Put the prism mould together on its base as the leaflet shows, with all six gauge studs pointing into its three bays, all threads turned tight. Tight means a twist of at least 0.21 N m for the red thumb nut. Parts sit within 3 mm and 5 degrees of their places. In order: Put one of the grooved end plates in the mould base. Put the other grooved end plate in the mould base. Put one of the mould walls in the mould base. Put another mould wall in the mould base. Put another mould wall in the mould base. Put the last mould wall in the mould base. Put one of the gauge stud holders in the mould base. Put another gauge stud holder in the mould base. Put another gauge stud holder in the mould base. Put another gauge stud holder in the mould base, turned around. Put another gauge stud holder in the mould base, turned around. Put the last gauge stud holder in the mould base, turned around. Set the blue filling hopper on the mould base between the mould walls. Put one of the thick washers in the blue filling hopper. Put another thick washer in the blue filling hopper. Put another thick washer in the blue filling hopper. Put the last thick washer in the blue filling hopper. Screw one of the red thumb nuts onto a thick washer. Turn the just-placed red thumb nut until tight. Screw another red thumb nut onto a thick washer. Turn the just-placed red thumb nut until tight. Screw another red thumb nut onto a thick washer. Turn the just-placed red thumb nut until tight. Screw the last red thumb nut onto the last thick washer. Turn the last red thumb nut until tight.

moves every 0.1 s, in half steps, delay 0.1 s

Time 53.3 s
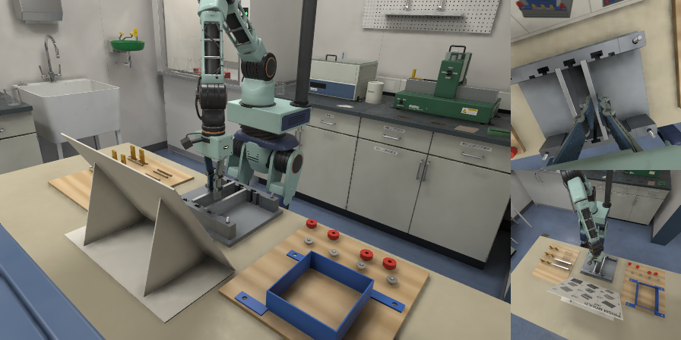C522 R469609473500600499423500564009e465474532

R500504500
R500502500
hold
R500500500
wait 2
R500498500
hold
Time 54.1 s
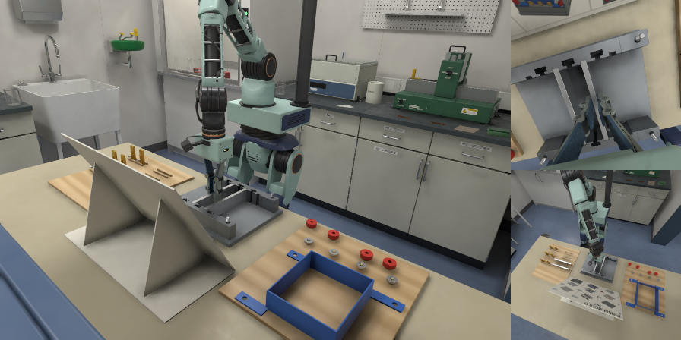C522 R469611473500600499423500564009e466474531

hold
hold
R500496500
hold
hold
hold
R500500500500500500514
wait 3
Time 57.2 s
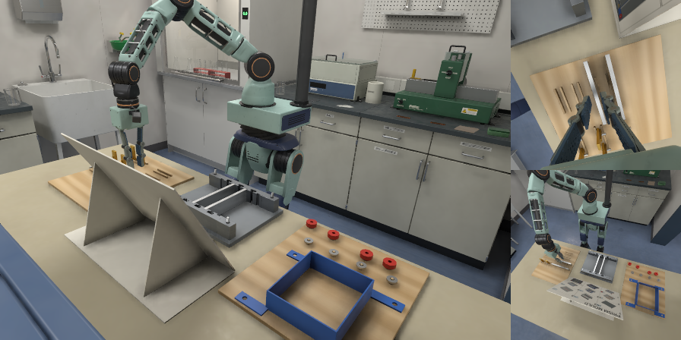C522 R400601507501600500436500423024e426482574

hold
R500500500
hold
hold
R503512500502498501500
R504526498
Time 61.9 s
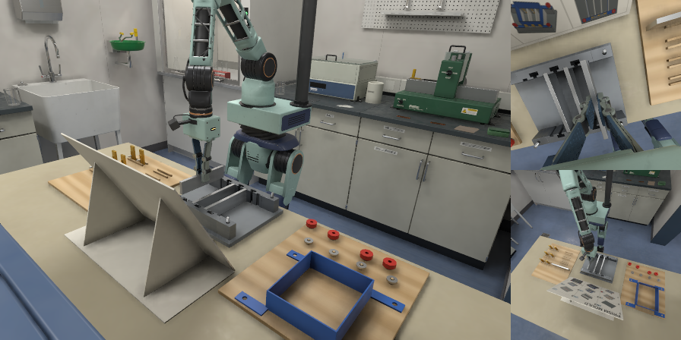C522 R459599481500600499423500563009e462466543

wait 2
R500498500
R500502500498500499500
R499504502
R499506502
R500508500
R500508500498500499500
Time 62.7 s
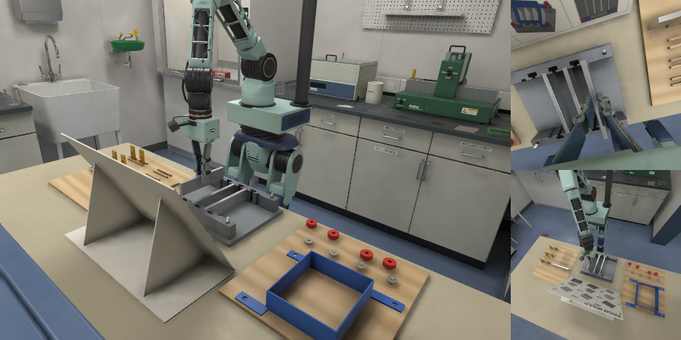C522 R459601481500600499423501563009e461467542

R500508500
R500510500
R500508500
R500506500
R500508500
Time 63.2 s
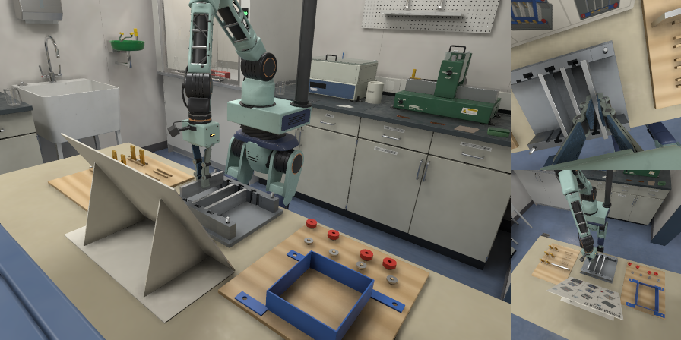C522 R459604482501600498423502563009e460469541

R500508500
R500508500
R500508500
R500508500
R500506500
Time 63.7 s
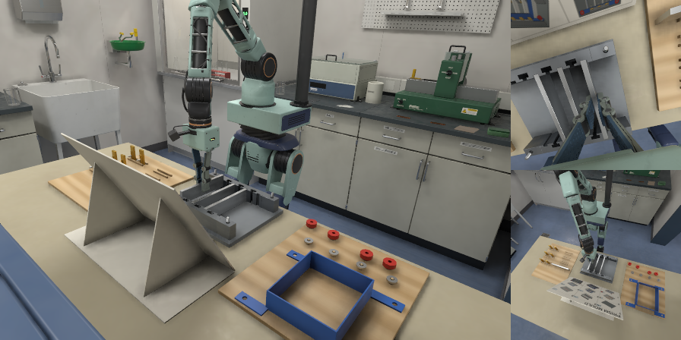C522 R459607482501600498423502563009e460470539

R500506500
R500508500
R500510500
R500508500
R500504500
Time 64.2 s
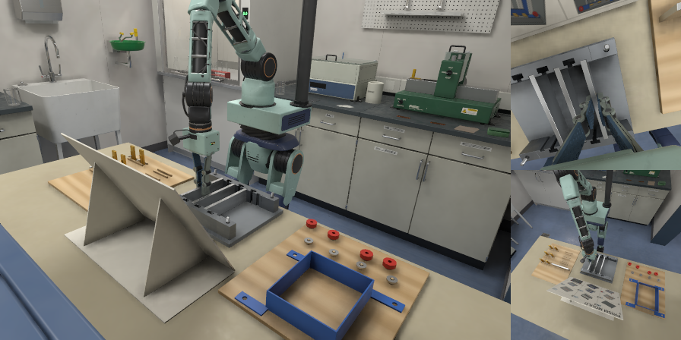C522 R459610481501600498422502563009e459472538

R500502500
R500502500
hold
hold
R500498500500500500500
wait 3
R500500500500500500514
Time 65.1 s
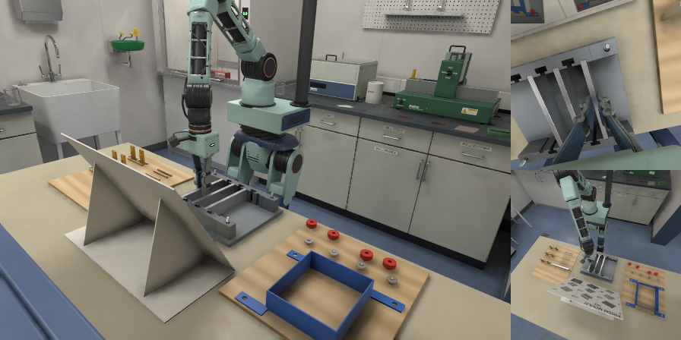C522 R459611481501600499423502563009e459473537

hold
hold
hold
hold
hold
R500480500499500502500
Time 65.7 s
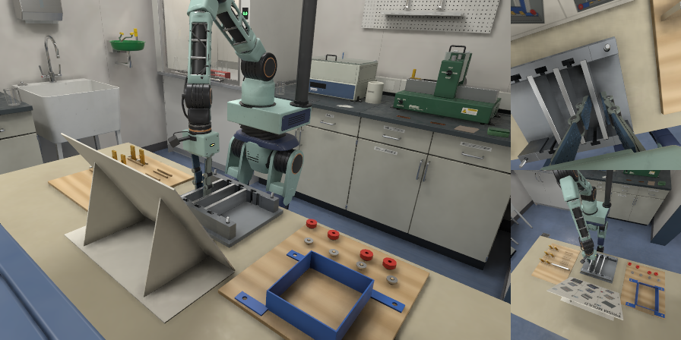C522 R459611481501600499423502563024e459473537

R496458502499498502500
R472442508500482500500
R443438512500462500500
R414462519500444500500
R396486524502430501500
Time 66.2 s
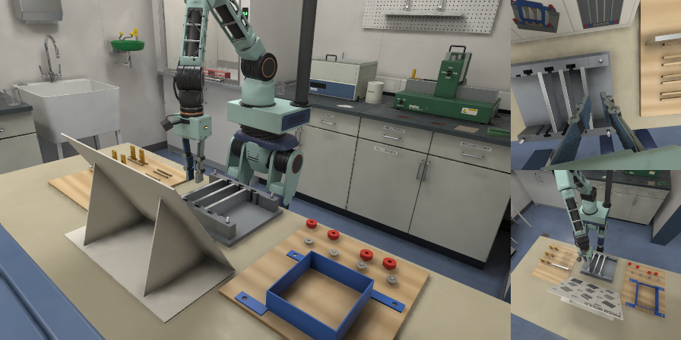C522 R447597484500600498409501541024e454467548

R390502525502426501500
R387502525500424500500
R389502526500424500500
R390500525500424503500e434540544
R390500525500424503500e440542543
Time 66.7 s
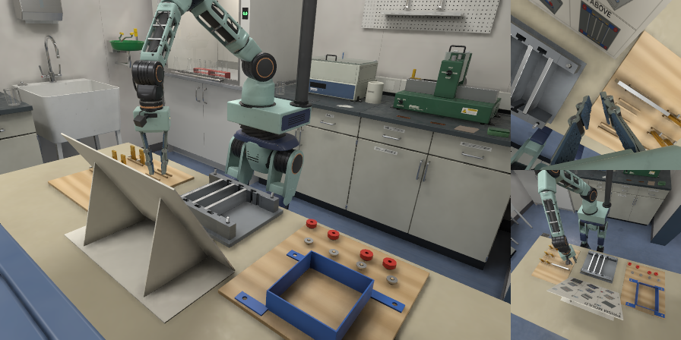C522 R417597491500600499404500470024e435476560

R396502524502428501500e449542535
R412504520502440501500
R430508514499452502500
R450512510499466502500
R468514507500478503500
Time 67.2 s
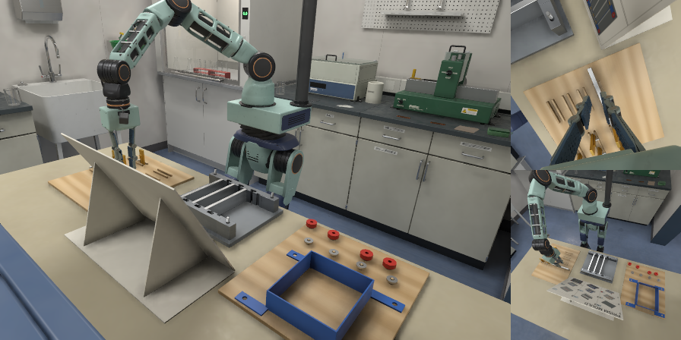C522 R394600497500600500433500426024e425486567

R485514503500488503500
R493510502499494502500
R497506500500498500500
hold
hold
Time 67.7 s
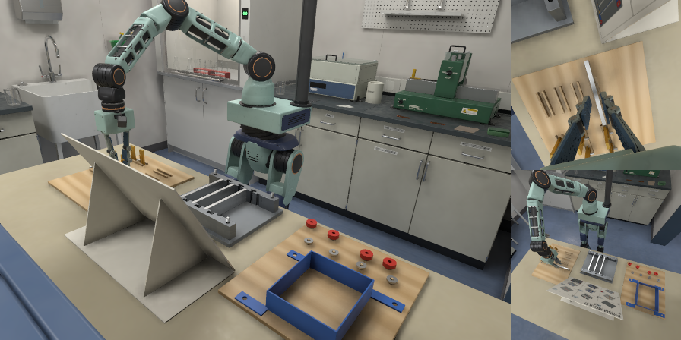C522 R392602497500600500437500423024e423489567

hold
hold
R500514500
R501526498
R501532498
R500532500
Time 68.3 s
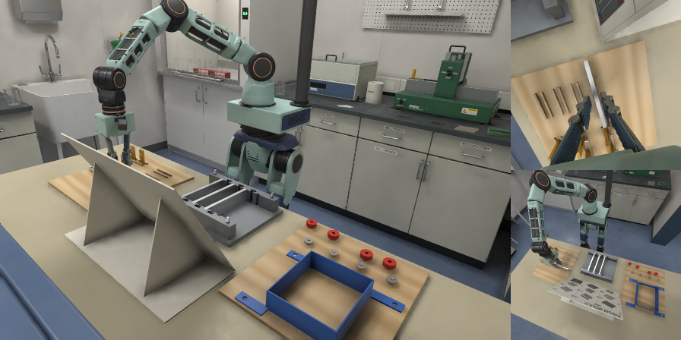C522 R392605497500600500437500423024e422491566

R500528500
R498520499
R500514500
R500508500
R500504500
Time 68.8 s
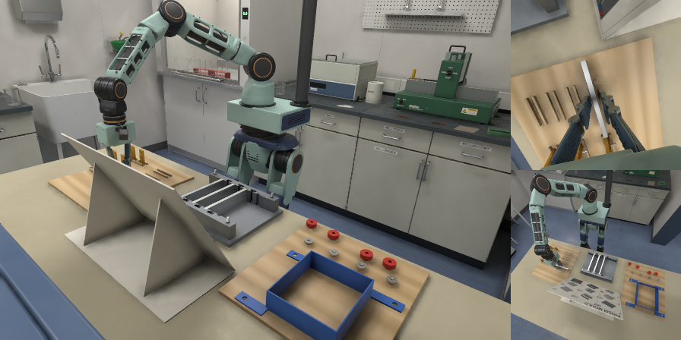C522 R392611497500600500437500423024e421494564

hold
hold
hold
R500500500500500500476
hold
hold
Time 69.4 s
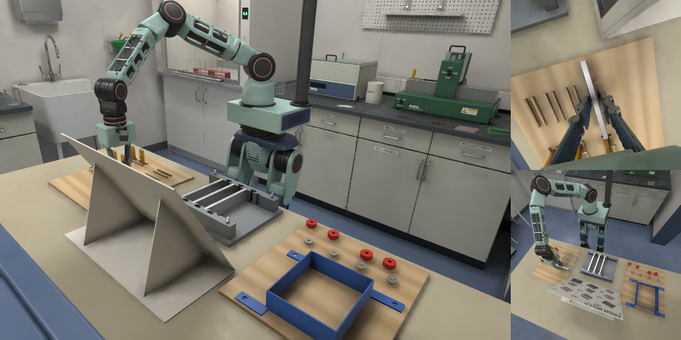C522 R392612497500600500437500423020e421494564

hold
hold
hold
R500488500
R500466500
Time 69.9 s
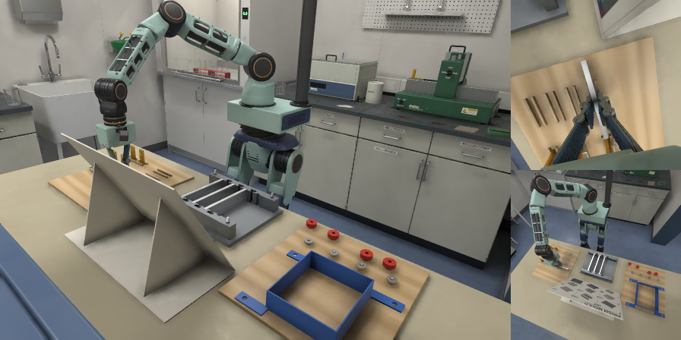C522 R392612497500600500437500423010e422493564

R500442500
R500426500e512468520
R512426495500506500500
R533428486500516500500
R566446475500530500500
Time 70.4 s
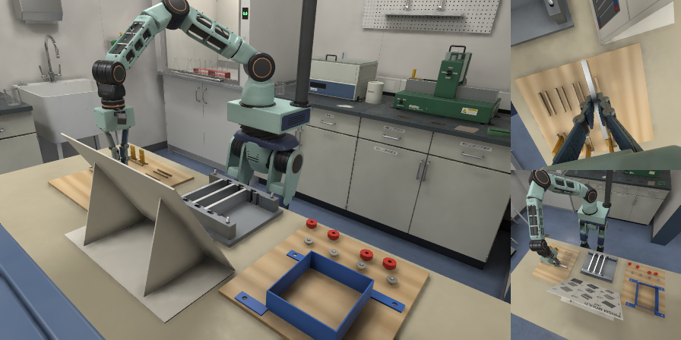C522 R394596496500600500434500425009e426484568

R600472459500546500500
R621492450500556500500
R625498451500556500500
R624496453500556500500
R625496451500558500500e555480447
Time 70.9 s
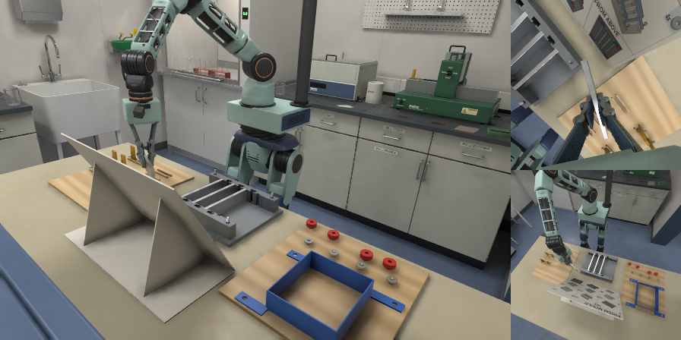C522 R427591483499600500405499468009e442473555

R622496451500558500500
R621498453498558499500
R622496451498558499500
R625496451500558500500
R624496450500558500500
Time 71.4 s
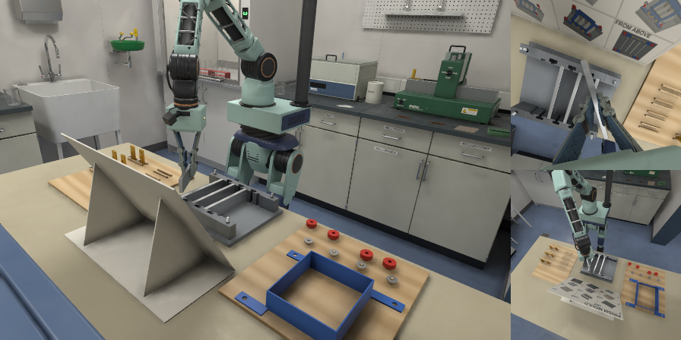C522 R458591470499600500402499518009e459470540

R622496451498558499500
R606502459498550499500e556510458
R584512466498540499500e544516464
R555524478498526499500e530518471
R529530490498514499500e514518478
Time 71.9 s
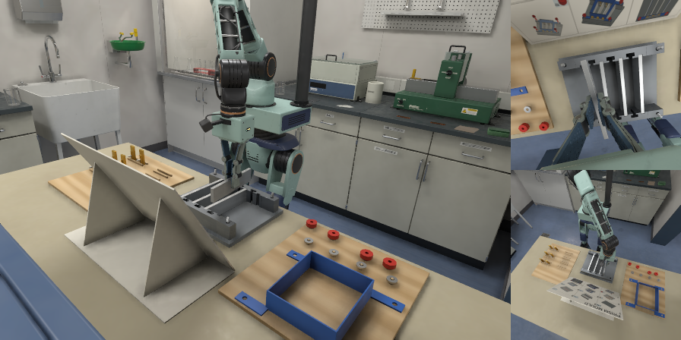C522 R486593459500600500420500560009e474473528

R508526496e503514487
R501516498e499510492
R500506500e498504496
R499500502499500502500
hold
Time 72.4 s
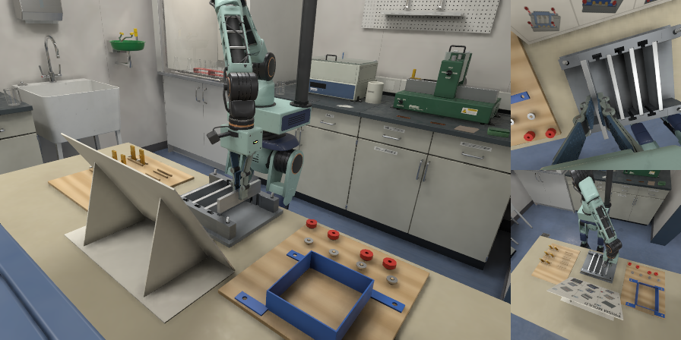C522 R488599458500600500423500563009e475476526

hold
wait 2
R500498500
R500502500
R500504500
R500506500
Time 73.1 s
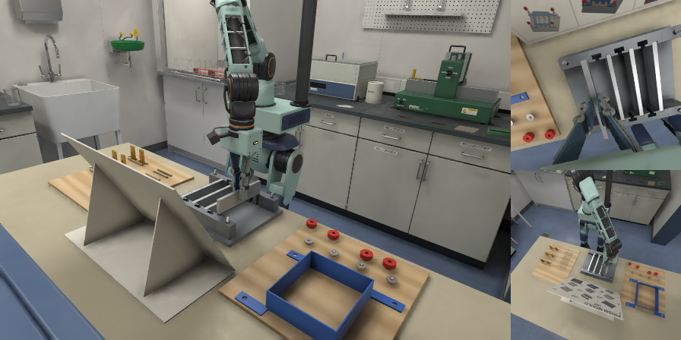C522 R488600458499600500423500563009e475476526

R500508500
R500508500
R499508502
R500512500
R500512500
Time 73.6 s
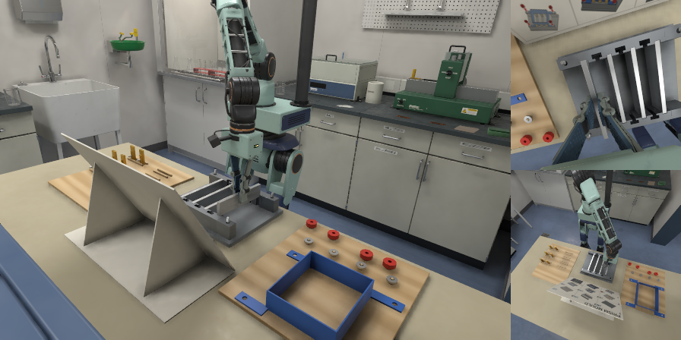C522 R488603458499600500423500563009e475477524

R500506500
R500506500
R500508500
R500508500
R500506500
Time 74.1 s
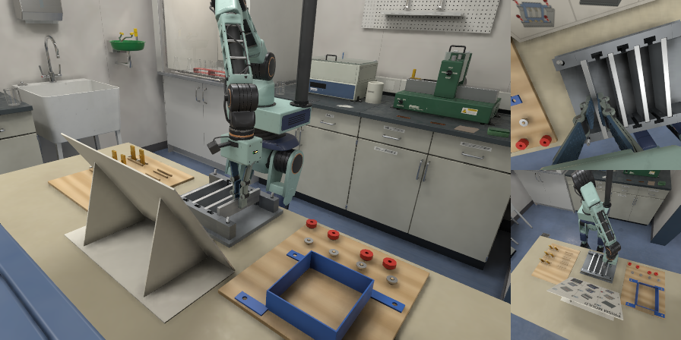C522 R488606458499600500423500563009e475479523

R500506500
R500508500
R500508500
R500508500
R500508500
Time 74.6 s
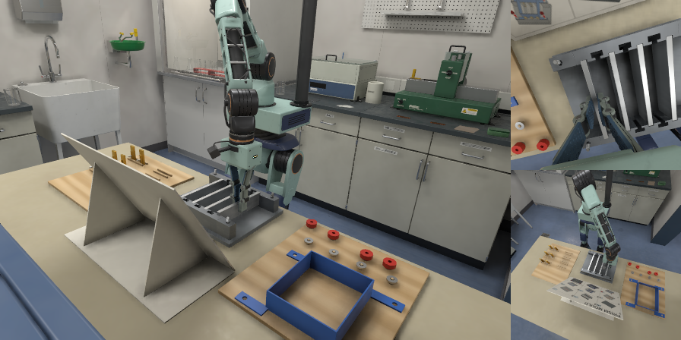C522 R488609458499600500423500563009e475481522

R500506500
R500502500
R500502500
R500502500
hold
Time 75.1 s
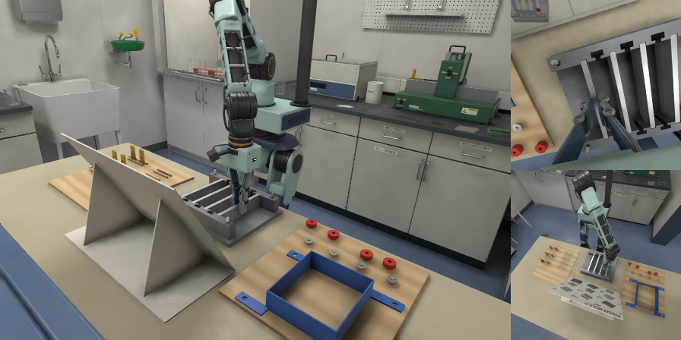C522 R488611458500600500423500563009e475482521

hold
R500496500500500500500
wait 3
R500500500500500500514
hold
hold
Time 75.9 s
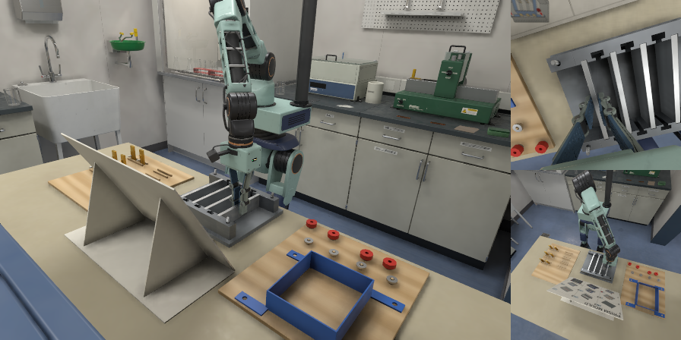C522 R488610458500600500423500563023e475482521

hold
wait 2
R500480500499500502500
R497458503
R488430514499494502500
R472416526500488500500
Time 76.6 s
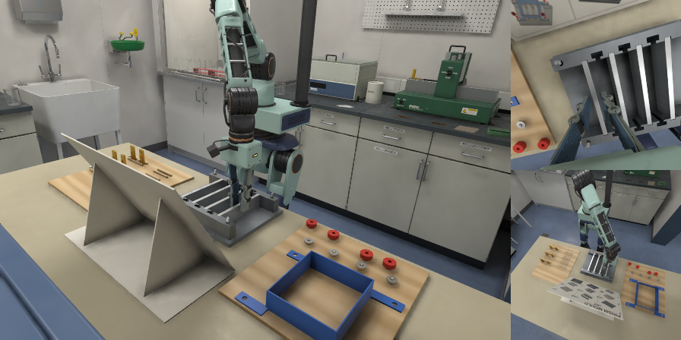C522 R487602459499600499421500562024e475476526

R442440553500474500500
R417478576503462500500
R402498588503456500500
R401500589501454498500e439476569
R407500589501454498500e442480569
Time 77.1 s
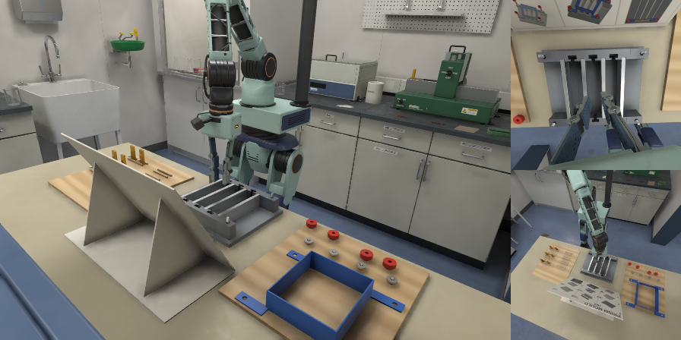C522 R466594479499600499405500531024e462465544

R405500587503456500500e449484570
R405500587502456501500e455488569
R405500587502456501500
R404500589503456500500
R405500587503456500500
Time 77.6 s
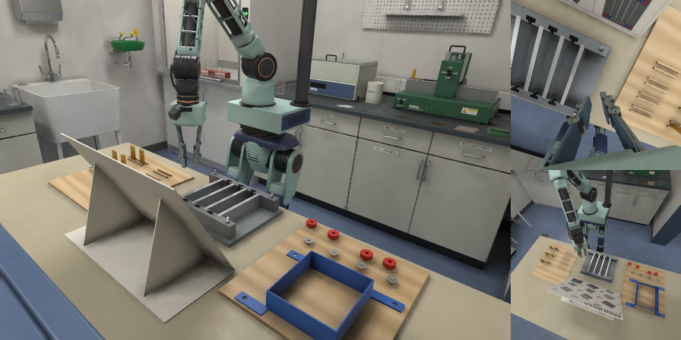C522 R442594501499600499400499493024e450461564

R406500586500454500500
R405500587500454500500
R405502587502456501500e464512574
R406502586502456501500e465516575
R406500586502456501500e469520574
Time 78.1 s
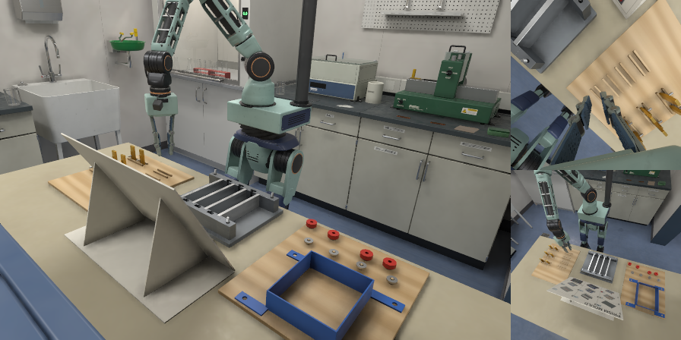C522 R413594528500600499414499449024e440463586

R410500581502458501500
R424502572502464501500
R441504555502472501500
R458508538502480501500
R472512524500488500500
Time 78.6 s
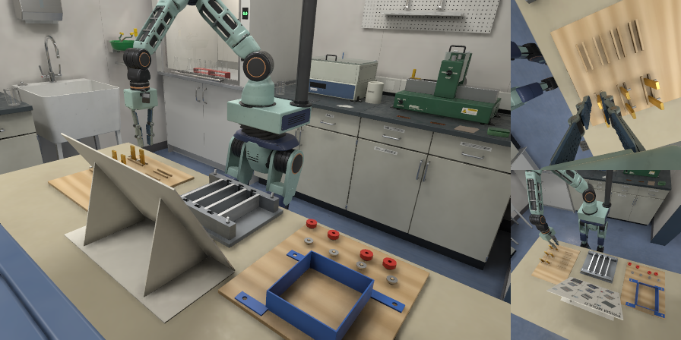C522 R395595545499600500433499426024e434469600

R484512513500492500500
R494510508
R499506502
hold
hold
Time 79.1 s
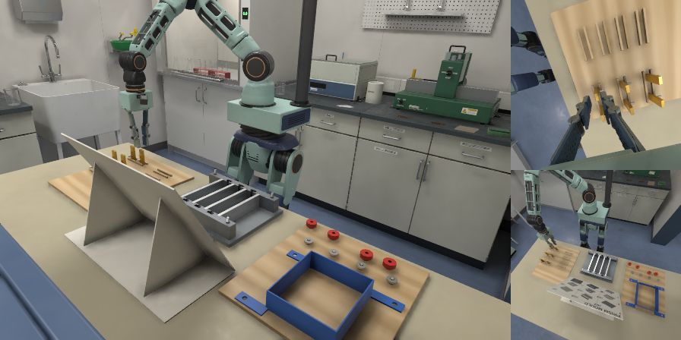C522 R392597547500600500436500423024e433471601

hold
hold
R497514500
R496528502
R496530502
R500526500
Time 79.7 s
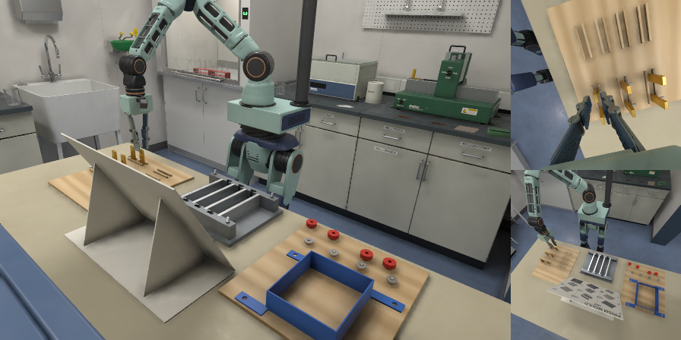C522 R391602548500600500436500423024e430473600

R500518500
R500510500500498500500
R500504500
hold
hold
R500500500500500500476
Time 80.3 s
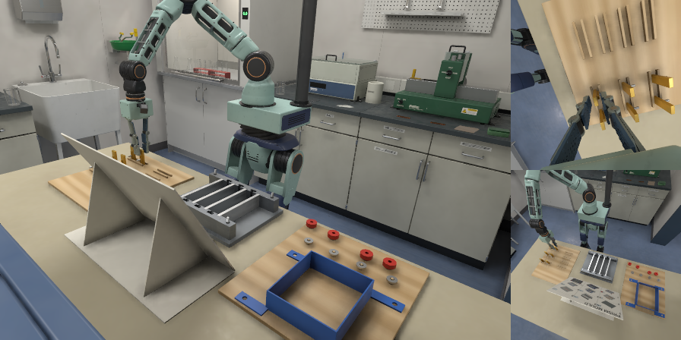C522 R391605547500600500437500422024e429475600

hold
hold
hold
hold
hold
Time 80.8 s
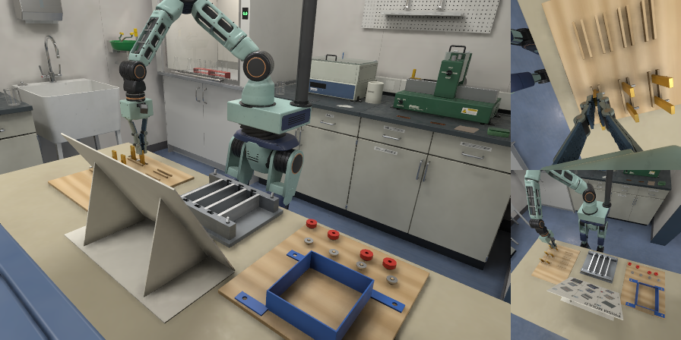C522 R391605547500600500437500422007e429475600

R502496501
R502478501
R500456500
R500440500
R503434497
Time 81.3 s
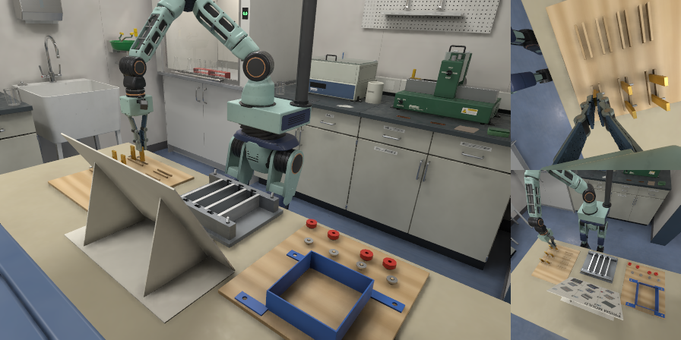C522 R392598548499600500437499423007e433470601

R515430489e536466510
R538434477e540464502
R572460459
R600486438
R612498430
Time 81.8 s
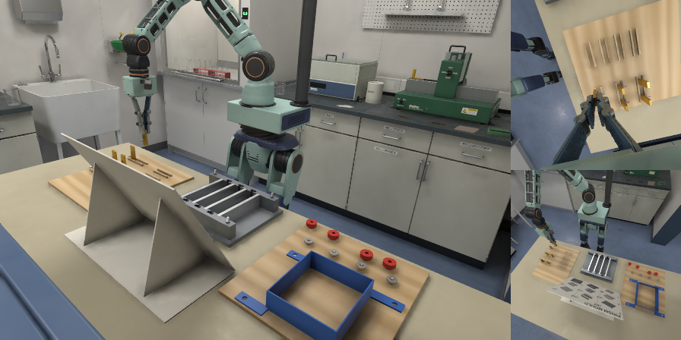C522 R403583540499600499437499422007e444460598

R612498432
R614498434
R614500434e523486454
R616500431e520492451
R612500432e521494447
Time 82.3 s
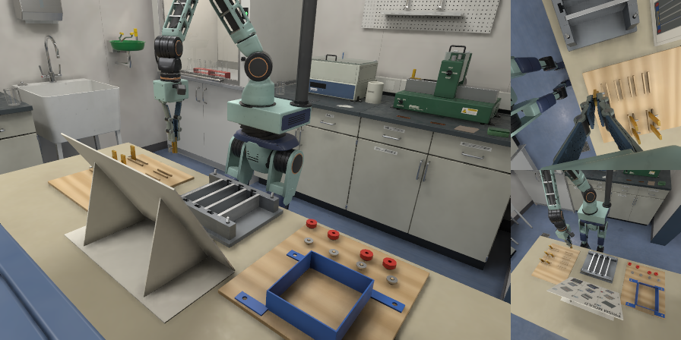C522 R435583522499600500437500423007e452455584

R613500431498500499500e521498442
R612500432e519502440
R611500434e519506437
R605502437e517510436
R588512446e512516439
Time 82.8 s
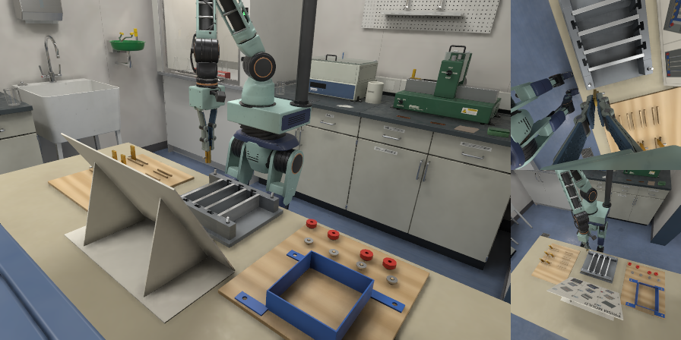C522 R469583501499600500437499423007e458455566

R566522459e507520446
R538530477e498518459
R513532490e495516472
R501524498e494512485
R500514500
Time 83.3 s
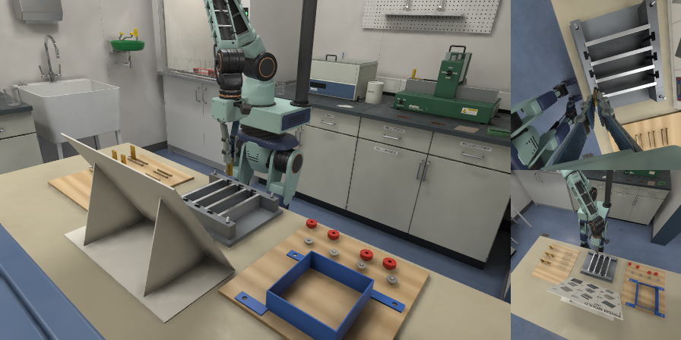C522 R478590495500600500437499422007e458460555

R502506501
hold
hold
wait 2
R498502499
R497504500
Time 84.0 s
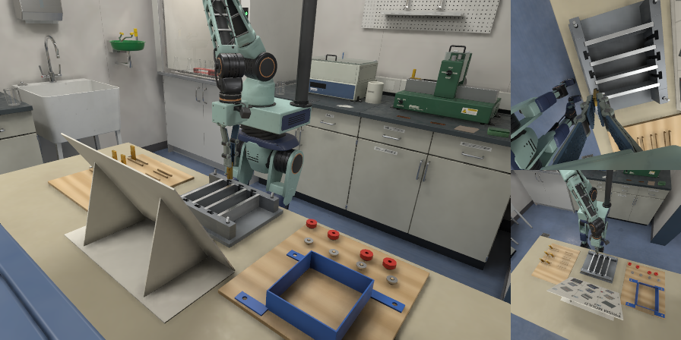C522 R478592495500600499437499423007e458461555

R497508500497500500500
R500510500
R502510501
R500510500
R500510500
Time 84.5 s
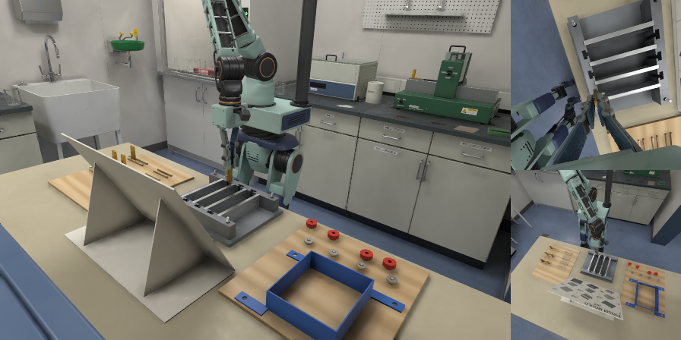C522 R478594495500600498437498423007e458461553

R500510500
R500510500
R500510500
R500510500
R500510500
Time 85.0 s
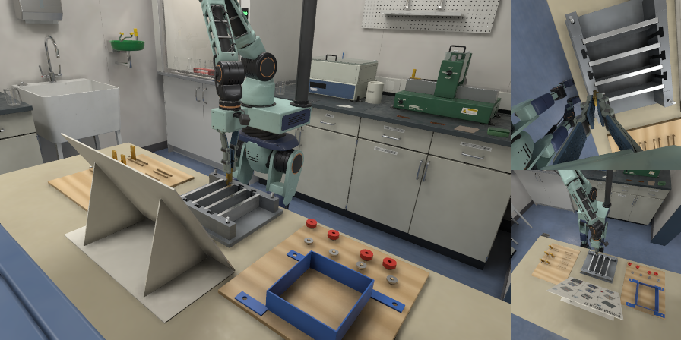C522 R478598495500600498437498423007e458463551

R500510500
R500512500
R500512500
R500510500
R500510500
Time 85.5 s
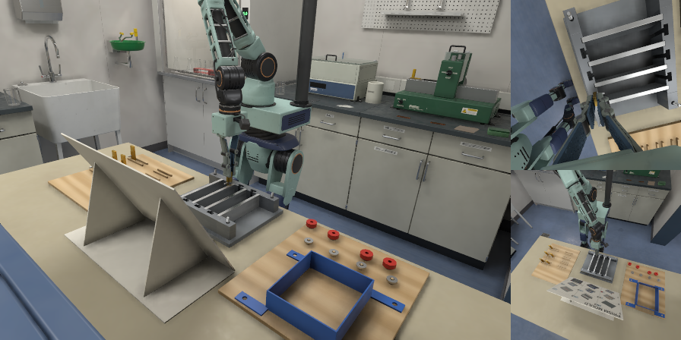C522 R478601495500600498437498422007e457464549

R500510500
R500510500
R500508500
R500506500
R500506500
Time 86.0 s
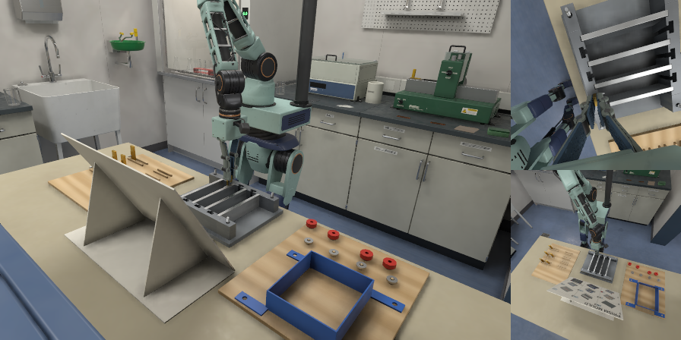C522 R478603495500600498437498423007e457466547

hold
hold
R500502500500500500515
hold
hold
